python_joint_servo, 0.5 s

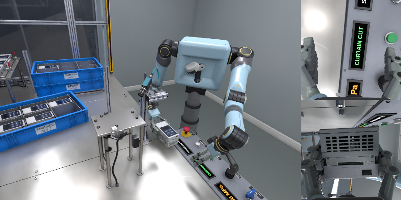R joints -11 12 117 63 -55 126, 435 -129 865, 61 70 -38, -75 66 1, 72. L joints 60 -6 38 20 -111 -121, 584 98 883, -30 -35 -89, -75 66 0, 104. Torso joints 441. Camera 1222 16 1486, -85 -25 -47, -31 95 5
right.servo_j([-0.197, 0.213, 2.046, 1.093, -0.964, 2.203])
right.gripper.move(0.072)
left.servo_j([1.048, -0.103, 0.655, 0.355, -1.933, -2.115])
left.gripper.move(0.104)
torso.move(0.441)

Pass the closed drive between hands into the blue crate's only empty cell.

right.servo_j([-0.013, -0.072, 1.851, 0.882, -1.045, 2.119])
right.gripper.move(0.062)
left.servo_j([1.048, -0.103, 0.656, 0.355, -1.934, -2.115])
